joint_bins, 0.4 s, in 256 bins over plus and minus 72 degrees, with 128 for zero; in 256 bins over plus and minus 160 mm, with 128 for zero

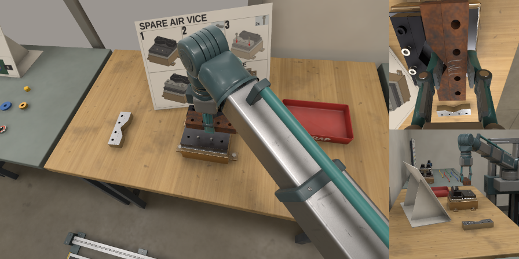R joints 43 106 143 143 0 -106 -44, 573 -490 155, 0 0 -100, -2 100 0, 30. Torso joints 549. Base. Camera 480 -184 638, 23 -48 -84, -96 -24 -12

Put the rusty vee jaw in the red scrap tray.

143 129 118 118 128 127 113 1 128 128 128 128
